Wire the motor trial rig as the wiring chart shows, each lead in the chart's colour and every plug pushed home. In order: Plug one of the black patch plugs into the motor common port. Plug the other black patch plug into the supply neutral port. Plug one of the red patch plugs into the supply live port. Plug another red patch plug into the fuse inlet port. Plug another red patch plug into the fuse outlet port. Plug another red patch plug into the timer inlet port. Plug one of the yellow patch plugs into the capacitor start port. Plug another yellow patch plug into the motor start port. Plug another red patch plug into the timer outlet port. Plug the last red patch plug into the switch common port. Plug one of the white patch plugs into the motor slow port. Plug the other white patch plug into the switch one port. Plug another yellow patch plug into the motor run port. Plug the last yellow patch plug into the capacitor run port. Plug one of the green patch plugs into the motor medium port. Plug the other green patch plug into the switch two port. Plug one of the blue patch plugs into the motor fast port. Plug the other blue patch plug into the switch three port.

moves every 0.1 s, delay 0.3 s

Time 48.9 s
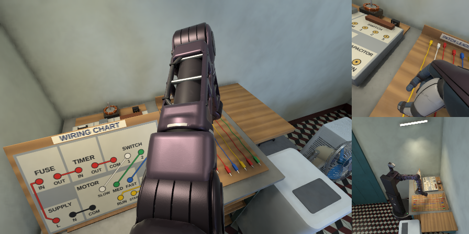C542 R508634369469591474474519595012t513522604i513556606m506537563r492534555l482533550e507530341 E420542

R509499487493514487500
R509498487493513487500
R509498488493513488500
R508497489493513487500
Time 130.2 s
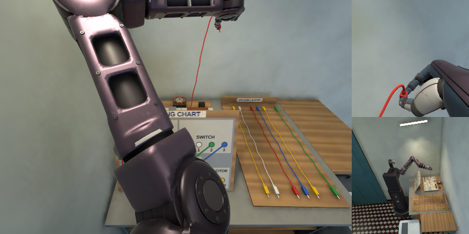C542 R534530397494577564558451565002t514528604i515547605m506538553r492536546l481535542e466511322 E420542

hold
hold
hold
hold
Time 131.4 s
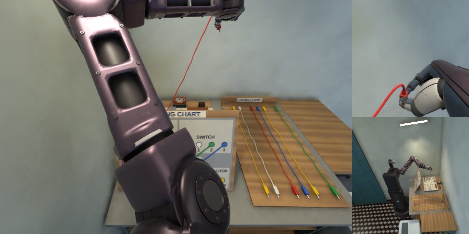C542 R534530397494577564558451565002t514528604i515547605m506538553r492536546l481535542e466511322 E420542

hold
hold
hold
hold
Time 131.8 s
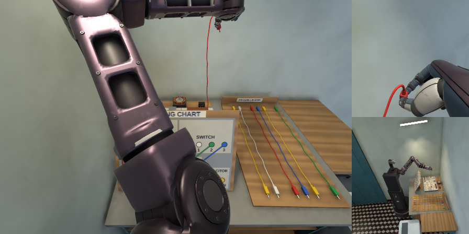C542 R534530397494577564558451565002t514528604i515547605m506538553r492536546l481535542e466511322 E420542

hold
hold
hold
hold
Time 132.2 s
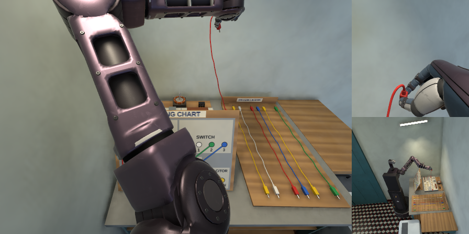C542 R534530397494577564558451565002t514528604i515547605m506538553r492536546l481535542e466511322 E420542

hold
hold
hold
hold
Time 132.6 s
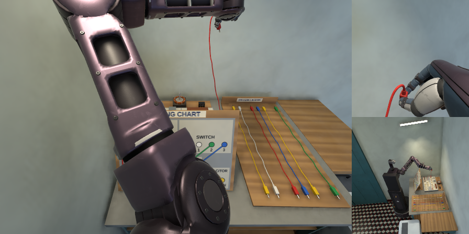C542 R534530397494577564558451565002t514528604i515547605m506538553r492536546l481535542e466511322 E420542

hold
hold
R500502497
R501505495
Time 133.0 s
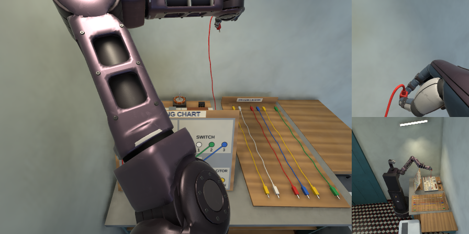C542 R534530397494577564558451565002t514528604i515547605m506538553r492536546l481535542e466511322 E420542

R501507494
R501507494
R501507495
R501507495
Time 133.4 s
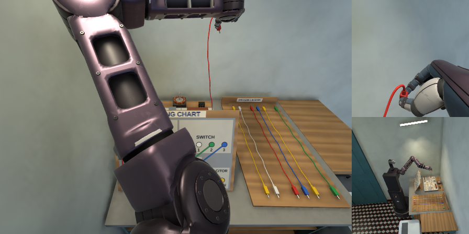C542 R535531396494576564558451564002t514528604i515547605m506538553r492536546l481535542e466512322 E420542

R500504496
hold
hold
hold
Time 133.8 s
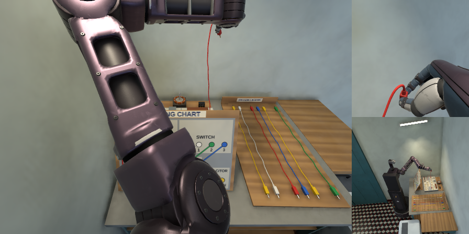C542 R535535394494577564558451565002t514528604i515547605m506538553r492536546l481535542e466512323 E420542

hold
hold
hold
hold
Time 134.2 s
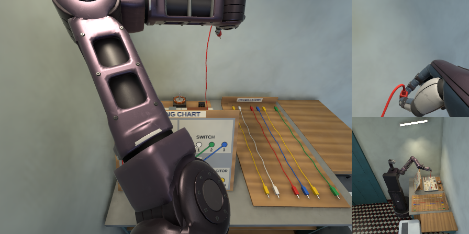C542 R535535394494577564558451565002t514528604i515547605m506538553r492536546l481535542e466512323 E420542

hold
hold
hold
hold
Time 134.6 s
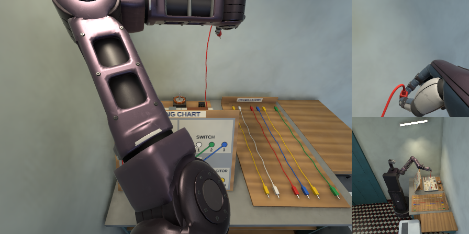C542 R535535394494577564558451565002t514528604i515547605m506538553r492536546l481535542e466512323 E420542

R498496502
R496491505
R495488506
R495488506
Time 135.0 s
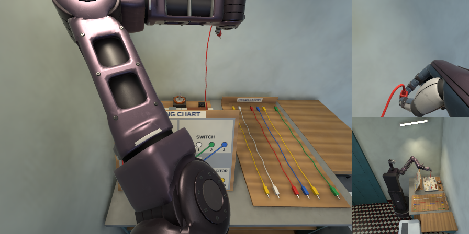C542 R535534394494577564558451565002t514528604i515547605m506538553r492536546l481535542e466512323 E420542

R495493506e499503502
R495497507
R495500507
R495500506
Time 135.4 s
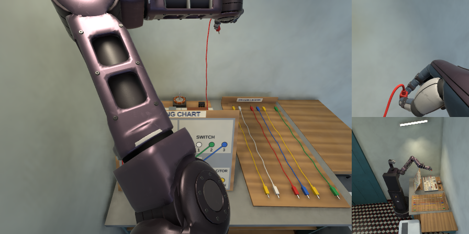C542 R533530397494577564558451565002t514528604i515547605m506538553r492536546l481535542e466511322 E420542

R495499506
R495498506
R495499506
R495500506
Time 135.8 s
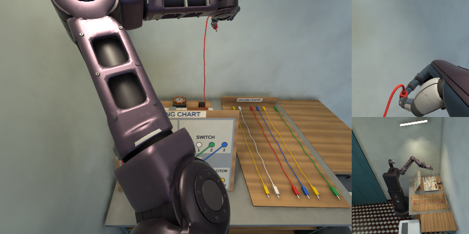C542 R532530400494577564558451565002t514528604i515547605m506538553r492536546l481535542e465512322 E420542

R495500507
R496500506
R499502500499500501500
R502506493498499501500
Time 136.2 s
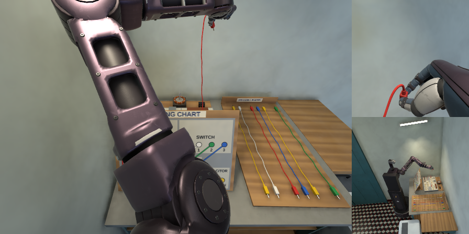C542 R530530403494577564558451565002t514528604i515547605m506538553r492536546l481535542e465513323 E420542

R505509488497498502500
R507511487496497503500
R508513486495497504500e509497503
R507514486494497504500
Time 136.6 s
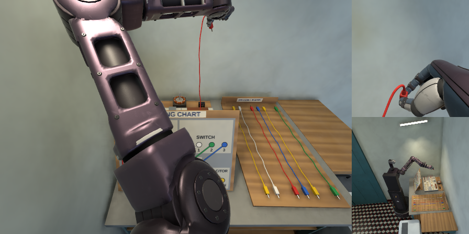C542 R530532403492578562558453566002t514528604i515547605m506538553r492536546l481535542e466512323 E420542

R506513488495498503500
R505511490496498503500
R504509491496498502500
R504508491497498502500
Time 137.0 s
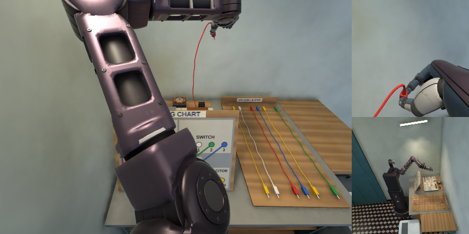C542 R532538398486581556558461571002t514528604i515547605m506538553r492536546l481535542e469511323 E420542

R504509491497498502500
R505511490496498503500e508501505
R506515488494497504500e509505509
R507518486494496505500e512505509
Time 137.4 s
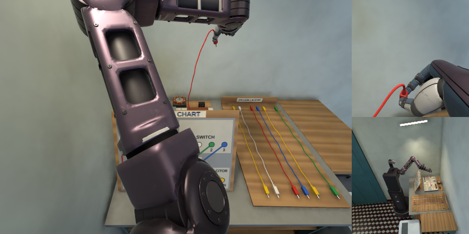C542 R534542395482583552557466575002t514528604i515547605m506538553r492536546l481535542e472509324 E420542

R509521483493495506500
R510523481492495506500
R511527478491494507500
R510531476490493508500e532490502
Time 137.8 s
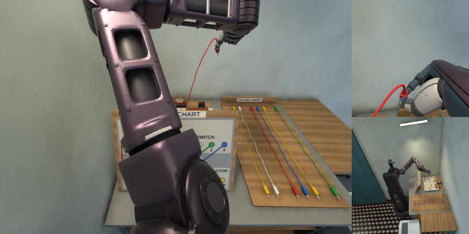C542 R537549390474586544555475580002t514528604i515547605m506538553r492536546l481535542e477510327 E420542

R503534477489491510500e534487499
R493536480488489511500e532489498
R477536490489489510500e521494499
R463535500491489509500e508501502
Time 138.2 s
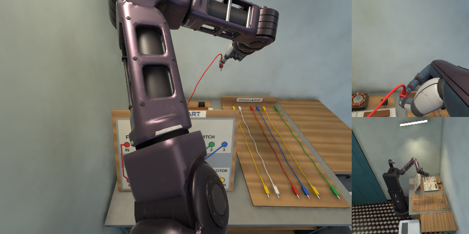C542 R540560381462587530549492587002t514528604i515547605m506538553r492536546l481535542e488506327 E420542

R454532507492489508500e498506505
R452530509494489507500e495510507
R452529511496490507500e495511507
R453530512498490506500e496512508
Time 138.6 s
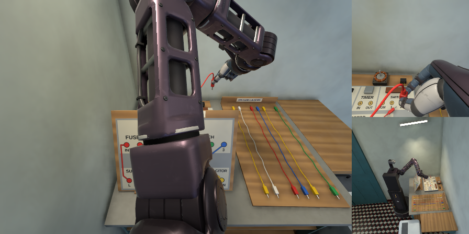C542 R529575378446584511535511593002t514528604i515547605m506538553r492536546l481535542e492506328 E420542

R455531516499490504500e498515511
R458532520501490502500e500518513
R460533523502491501500e501522514
R461534525503491501500e502525515
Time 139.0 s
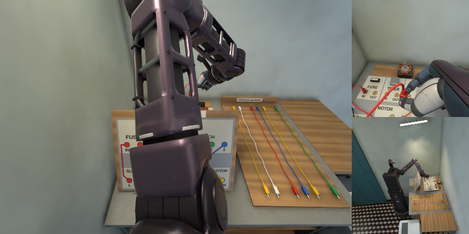C542 R510588382438579498520518596002t514528604i515547605m506538553r492536546l481535542e491510331 E420542

R462534526504491499500e502527515
R463534525505492498500e503528514
R465535524506493497500e503531514
R468536523506493497500
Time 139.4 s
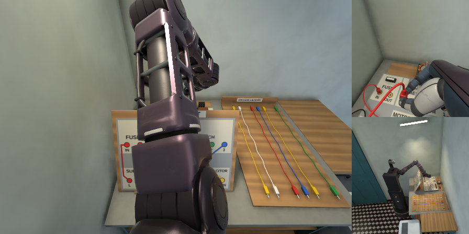C542 R494602392438578491506516598002t514528604i515547605m506538553r492536546l481535542e491520337 E420542

R477535520506494496500
R486534516505496496500
R493530511504497497500
R497525507
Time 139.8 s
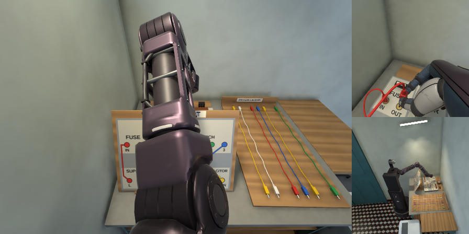C542 R480616402442581489495510599002t514528604i515547605m506538553r492536546l481535542e494532342 E420542

R500514504
R501505501
hold
hold
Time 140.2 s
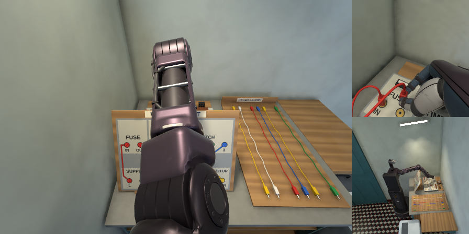C542 R477628406445583490492506599002t514528604i515547605m506538553r492536546l481535542e498542344 E420542

hold
R498503493504500500500
R497507487507500501500
R498507489
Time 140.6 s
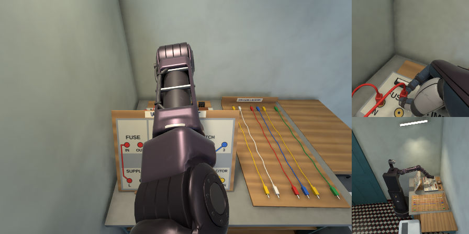C542 R477629407445583491492506600002t514528604i515547605m506538553r492536546l481535542e498542344 E420542

R499505494
R499503498
R499504499
R500504499
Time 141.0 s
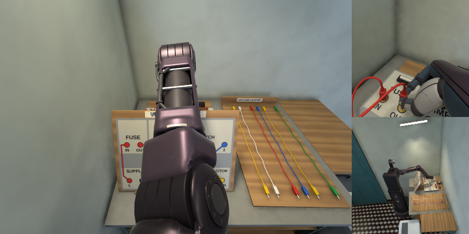C542 R477631404444583496492499600002t514528604i515547605m506538553r492536546l481535542e500542345 E420542

R500504499501500500500
R500504499
R499503498
R500502498
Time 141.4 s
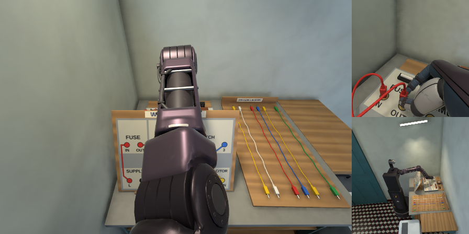C542 R477633404444583496492499600002t514528604i515547605m506538553r492536546l481535542e501544345 E420542

R500502498
hold
hold
R499503499t502518494i502483493r500500501
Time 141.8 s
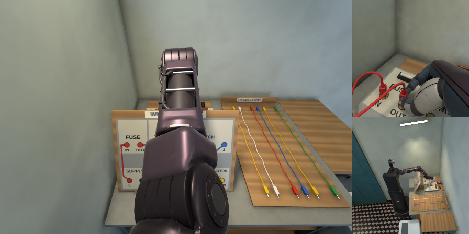C542 R477634404444583497492498600002t515528604i515547605m506538553r492536546l481535542e501544345 E420542

R499505499t503526488i504475487l501500501
R499507498t504528487i505474486
R499508498t503527487i506473485
R499509498r500500499
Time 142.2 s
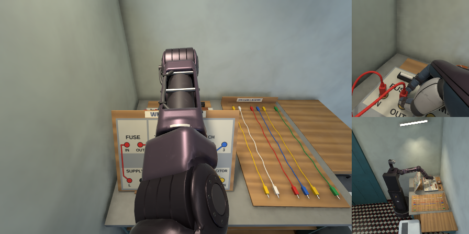C542 R476634404444583497492498600001t515529604i513548605m506538553r492536547l481535542e502545345 E420542

R500511498
R500513498
R499511498
Rt499527487i506472485
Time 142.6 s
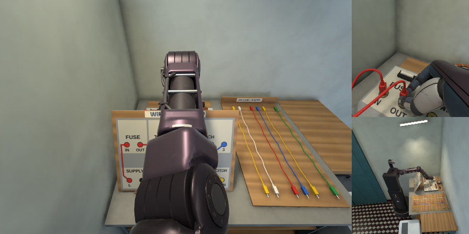C542 R476636404444583497492498600001t517529604i513547605m506538553r492536547l482535543e503547346 E420542

hold
hold
R499504498500500499500t499514495i503485494
R500500498501500500500t501500500i500500499
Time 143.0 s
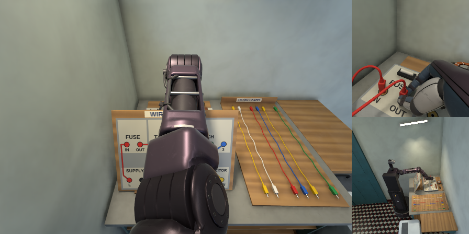C542 R476637405443582497492497600000t518529604i513547605m506538553r492536547l482535543e503549346 E420542

R499499499t500498500i499502500e495498500
R500498499t499496500i498504500
R505492499t498494500i499507500m500500502r500500501l500499501
R511485498t496494500i499507500m500500503r500497503l501498503
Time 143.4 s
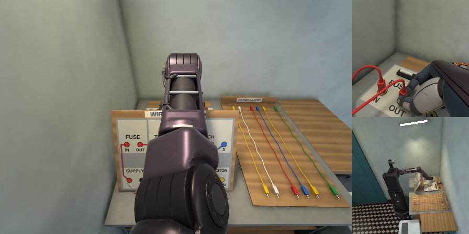C542 R477637404443582498492497600003t518527604i514549605m506538553r492536547l482535543e503547345 E420542

R516483499t495497500m500500504r500498505l500499502
R517484499500499500500m500499506r500499503l500499505
R512489499503494499500t498501500r500500502
R505493499507488497500r500501503l500499503
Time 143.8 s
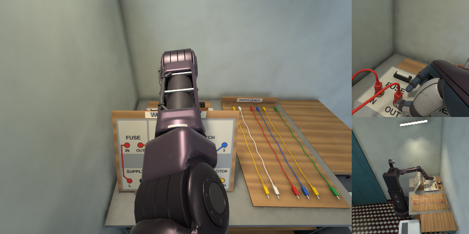C542 R481633404443582498492497600013t515522604i513556605m506538556r492534550l482534545e500544345 E420542

R502496500509485496500m500500503l500499502
R502496500509484496500r500501503l500500501
R502495499508484496500r500500502
R502495499508484496500
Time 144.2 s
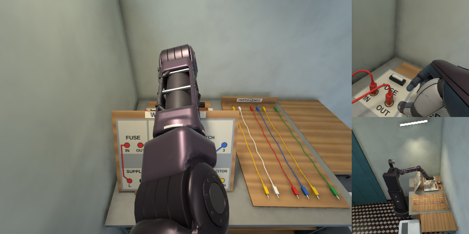C542 R485629404446584497478490597012t513522604i512557605m506537560r492534553l482533549e501544345 E420542

R502496499508484496500r500499501
R503496499508484495500
R503496498507484495500
R503496498507484494500
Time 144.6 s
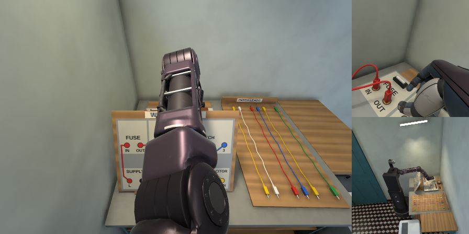C542 R486628404452588495456481588012t513522604i512557605m506537562r492534555l482533550e503546345 E420542

R503496498507484494500
R502496498506485494500
R502496498506485493500
R503496498506484493500
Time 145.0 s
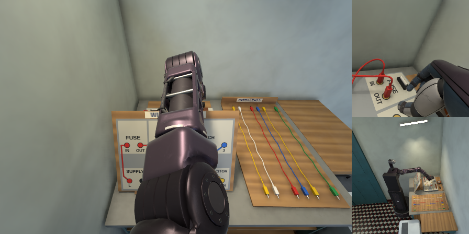C542 R487627404461592494436477573012t513522604i512557605m506537562r492534556l482533550e504548345 E420542

R504496498506484493500
R504496498506484493500
R503496498505485492500
R503497497505486492500
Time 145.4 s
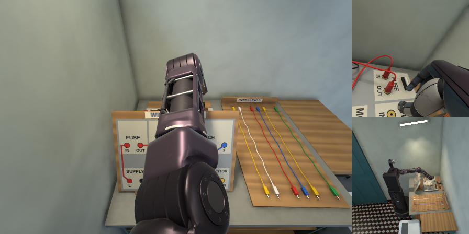C542 R489626404471596494419479555012t513522604i512557605m506537562r492534556l482533550e505550345 E420542

R502498497503491495500
R500498498501496498500
hold
hold
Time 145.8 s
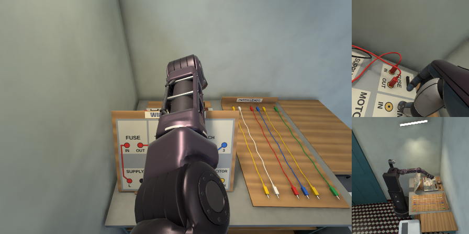C542 R491625403481598496409484538012t513522604i512557605m506537562r492534556l482533550e505550345 E420542

hold
hold
hold
R499499497
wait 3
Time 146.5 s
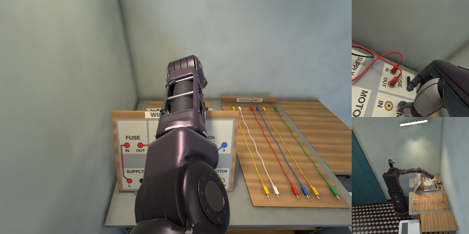C542 R491625403482598496409485537012t513522604i512557605m506537562r492534556l482533550e505550345 E420542

R499500498
R499504498e502507500
R499512498e502515500
R499518499e502522500
R500517499e501521500
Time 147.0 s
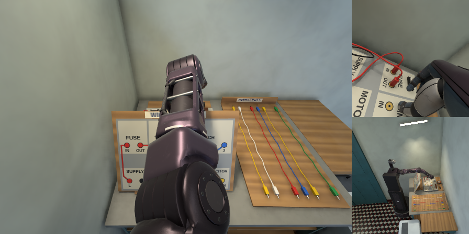C542 R491625403482598496408485537012t513522604i512557605m506537562r492534556l482533550e505550345 E420542

R500511499e501514499
hold
hold
hold
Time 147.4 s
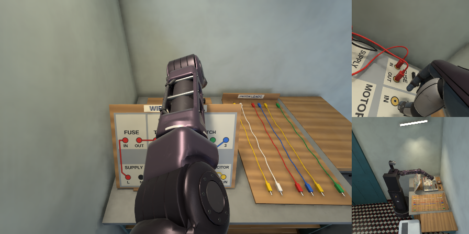C542 R491624403482598496409485537012t513522604i512557605m506537562r492534556l482533550e505550345 E420542

R499498498504493496500
R498497498507487493500
R498497499508484491500
R499498499507484490500
R500498499507484489500
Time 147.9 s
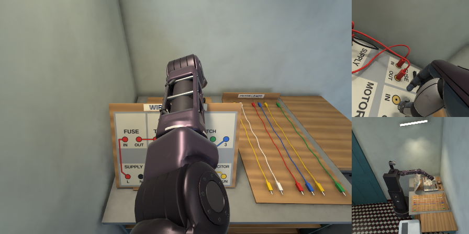C542 R491624403485599498406486531012t513522604i512557605m506537562r492534556l482533550e504549345 E420542

R501499498507484489500
R501499498506484489500e500499500
R502499498505484489500
R503498499505485489500
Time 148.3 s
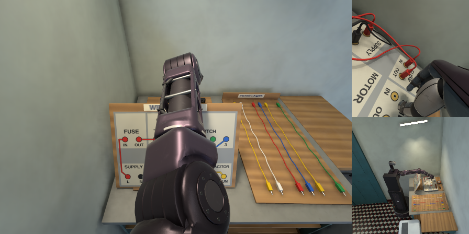C542 R491624404499600507400498508012t513522604i512557605m506537562r492534556l482533550e502548345 E420542

R503498498504485488500
R503498497503484488500e497499499
R504498497503484487500
R505498497502485487500
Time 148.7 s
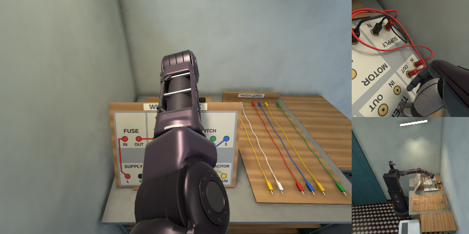C542 R493623404512598515402514487012t513522604i512557605m506537562r492534556l482533550e500547345 E420542

R505499496501485487500e494500499
R505498495501484487500e496499501
R506498495501485487500e496497500
R507498494500485487500e493498499
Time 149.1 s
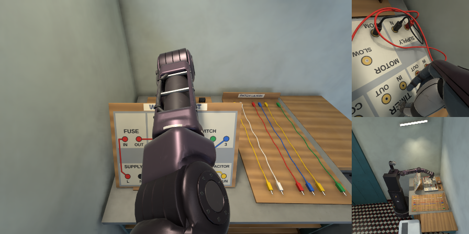C542 R495623404525594522411532467012t513522604i512557605m506537562r492534556l482533550e498546345 E420542

R507497494499485487500e491499499
R507497494498485487500e493500499
R508497493497485487500e496500500
R508498493497485487500e494500499
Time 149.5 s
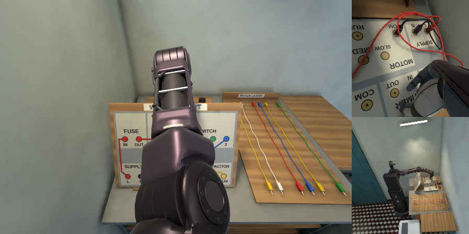C542 R498622403536588530428547449012t513522604i512557605m506537562r492534556l482533550e495544344 E420542

R508497493497485487500e493499499
R508497492496485487500e494500500
R508497492495485487500e495500499
R509497492495485488500
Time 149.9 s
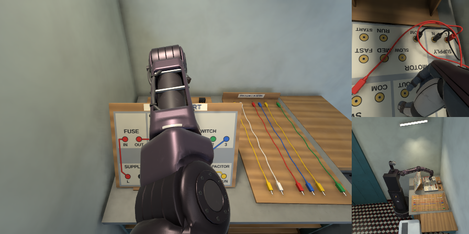C542 R502622401545582535450556434012t513522604i512557605m506537562r492534556l482533550e492543344 E420542

R509497492494485488500
R508497491493485489500e493501499
R508498491493485489500e495500499
R508498491493485490500e494499499
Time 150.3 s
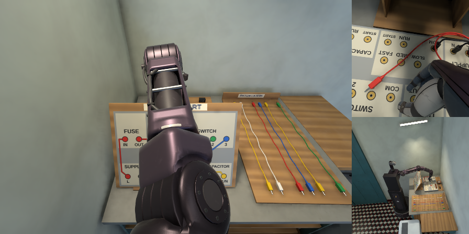C542 R506621399550577540476557422012t513522604i512557605m506537562r492534556l482533550e489542343 E420542

R508498491492485490500e492499497
R507498491491484490500
R507498491491484491500e495499499
R507498491491484492500e498497499
